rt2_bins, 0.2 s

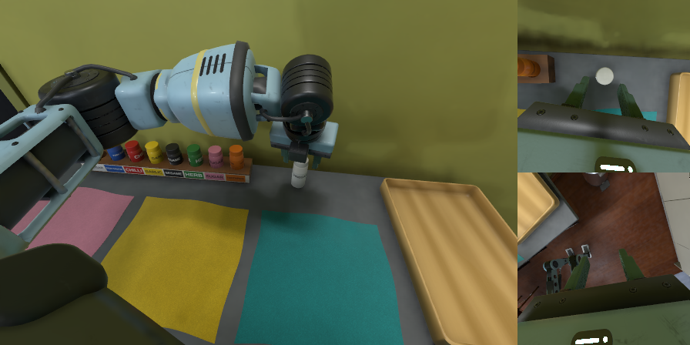R 366 -435 159, 0 0 -100, -1 -100 0, 54. L 602 145 97, 41 8 -91, 17 -98 0, 52. Base. Head 29 43. Camera 215 40 423, 64 35 -68, 48 -88 0

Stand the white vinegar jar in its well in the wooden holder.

0 128 128 128 128 128 128 130 136 129 117 128 128 128 143 128 128 128 128 128
